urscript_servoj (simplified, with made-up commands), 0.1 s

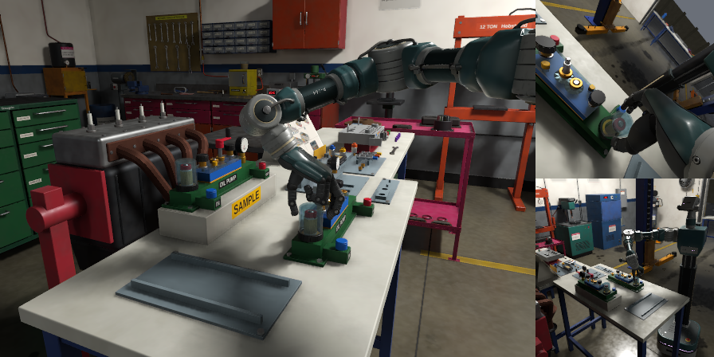R joints 91 61 -107 96 -69 104 35, 400 -310 101, -1 1 -100, -100 2 1, 57, tips 15 11 125, 24 82 125, 7 83 125, -10 40 66, -22 39 59. Torso joints 728. Base. Camera 365 442 392, 16 -94 -28, -99 -17 -1
servoj([1.5954, 1.0707, -1.8740, 1.6789, -1.2097, 1.8203, 0.6175])
rq_move(104)
set_thumb([0.015, 0.011, 0.125])
set_index([0.024, 0.082, 0.125])
set_middle([0.007, 0.083, 0.125])
set_ring([-0.010, 0.040, 0.066])
set_little([-0.022, 0.039, 0.059])
set_torso([0.728])
set_base([0.000, 0.000, 0.0000])

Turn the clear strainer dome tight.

servoj([1.6052, 1.0273, -1.8938, 1.8025, -1.4374, 1.9092, 0.2963])
rq_move(103)
set_middle([0.007, 0.082, 0.125])
set_little([-0.021, 0.039, 0.059])
set_base([0.000, 0.000, -0.0001])
